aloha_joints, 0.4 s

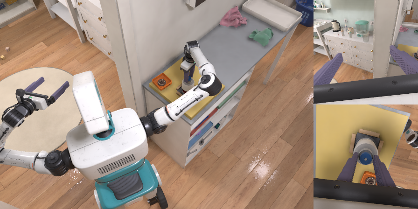R joints 10 123 -25 93 -57 77 144, 327 -576 178, 1 0 -100, -43 90 0, 42. L joints 84 59 -16 135 95 -80 -137, 373 133 477, 70 -66 -29, -66 -75 9, 128. Torso joints 365. Base. Camera -515 -32 1413, 51 -20 -84, -41 -91 -4
[1.463, 1.024, -0.284, 2.350, 1.656, -1.395, -2.393, 1.00, 0.180, 2.146, -0.435, 1.630, -1.003, 1.347, 2.511, 0.33, 0.365, 0.000, 0.000, 0.000]

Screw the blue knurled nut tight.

[1.464, 1.023, -0.285, 2.351, 1.655, -1.396, -2.391, 1.00, 0.211, 2.107, -0.422, 1.628, -1.045, 1.384, 2.339, 0.33, 0.365, 0.000, 0.000, 0.000]
